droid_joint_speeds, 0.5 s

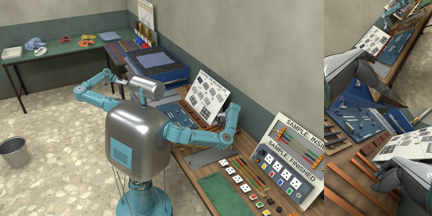R joints 73 50 -47 77 89 -82 -44, 587 -317 44, -5 -9 -99, 46 88 -10, 22, tips 15 28 124, 21 65 125, 4 65 125. L joints 85 109 -66 105 143 -68 -64, 386 439 180, 15 -21 -97, -56 79 -26, 96, tips 15 12 123, 21 -106 124, 4 -106 125. Torso joints 202. Base. Camera -764 -845 1198, 64 51 -57, 61 -79 -4

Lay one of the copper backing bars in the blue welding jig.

[-0.18, 0.28, 0.11, 0.13, 0.26, 0.17, -0.11, 0.77, 0.000, 0.000, 0.000, 0.000, 0.000, 0.000, 0.000, 0.000, 0.000, 0.00, -0.01, 0.00, -0.01, 0.00, 0.00, -0.01, 0.00, 0.000, 0.000, 0.000, 0.000, 0.000, 0.000, 0.000, 0.000, 0.000, 0.001, 0.000, 0.000, 0.000]
